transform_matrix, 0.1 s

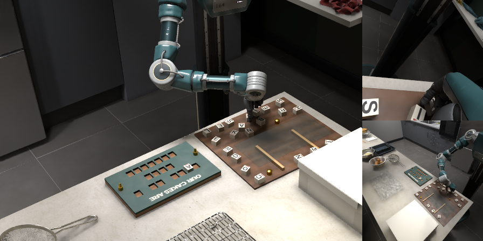R 324 2 33, 1 0 -100, -95 30 -1, 25, tips 15 19 124, 15 74 126, 6 43 74, -10 40 66, -21 39 59. Base. Camera 1990 -693 1268, -80 21 -57, 30 95 -7
matrix: -0.303 -0.953 0.006 0.324 -0.953 0.303 0.001 0.002 -0.002 -0.005 -1.000 0.033; gripper: 0.025; thumb: 0.015 0.019 0.124; index: 0.015 0.074 0.126; middle: 0.006 0.043 0.074; ring: -0.010 0.040 0.066; little: -0.021 0.039 0.059
base: 0.000 0.000 0.000

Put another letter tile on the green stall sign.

matrix: -0.302 -0.953 0.007 0.324 -0.953 0.302 0.002 0.002 -0.004 -0.006 -1.000 0.033; gripper: 0.023; thumb: 0.015 0.021 0.124; index: 0.015 0.072 0.126; middle: 0.006 0.044 0.074; ring: -0.010 0.041 0.065
